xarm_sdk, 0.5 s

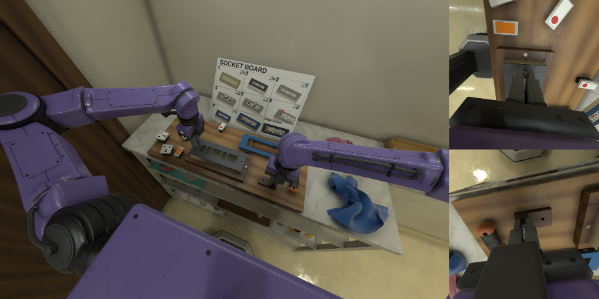R 398 -60 53, 0 0 -100, 0 100 0, 8. L 422 277 103, 1 0 -100, 99 -12 1, 8. Base. Head 22 55. Camera 117 27 586, 53 21 -82, 37 -93 0
right.set_servo_cartesian([398.5, -59.8, 52.6, -180.0, 0.0, 180.0])
right.set_gripper_position(76)
left.set_servo_cartesian([422.1, 276.7, 103.3, 179.6, 0.1, 83.3])
left.set_gripper_position(71)
base.move(0.0, 0.0, 0.0)
head.move(21.9, 55.0)

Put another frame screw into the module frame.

right.set_servo_cartesian([399.6, -51.7, 90.7, -180.0, 0.0, 185.5])
right.set_gripper_position(3)
left.set_servo_cartesian([421.8, 276.5, 103.6, 179.6, 0.1, 83.3])
left.set_gripper_position(1)
